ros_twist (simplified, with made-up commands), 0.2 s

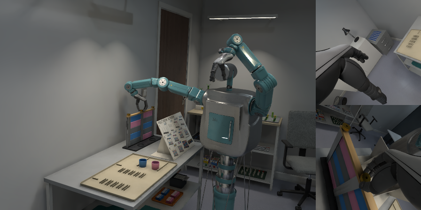R 251 -678 282, 0 0 -100, -79 62 0, 23, tips 15 28 124, 21 66 125, 4 66 126. L 478 183 624, 0 0 -100, -100 0 0, 96, tips 15 12 123, 21 -106 124, 4 -106 125. Base. Camera 1749 1011 750, -69 -70 -18, -71 70 4

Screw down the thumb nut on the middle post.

right_twist: {linear: {x: -0.001, y: -0.001, z: 0.002}, angular: {x: 0.00, y: 0.00, z: 0.73}}
right_gripper: {position: 0.029}
right_thumb: {thumb_x: 0.000, thumb_y: -0.018, thumb_z: 0.000}
right_index: {index_x: 0.000, index_y: 0.020, index_z: 0.001}
right_middle: {middle_x: -0.001, middle_y: 0.022, middle_z: -0.001}
left_twist: {linear: {x: 0.000, y: 0.000, z: 0.000}, angular: {x: 0.00, y: 0.00, z: 0.00}}
left_gripper: {position: 0.096}
left_thumb: {thumb_x: 0.000, thumb_y: 0.000, thumb_z: 0.000}
left_index: {index_x: 0.000, index_y: 0.000, index_z: 0.000}
left_middle: {middle_x: 0.000, middle_y: 0.000, middle_z: 0.000}
cmd_vel: {linear: {x: 0.000, y: 0.000}, angular: {z: 0.00}}
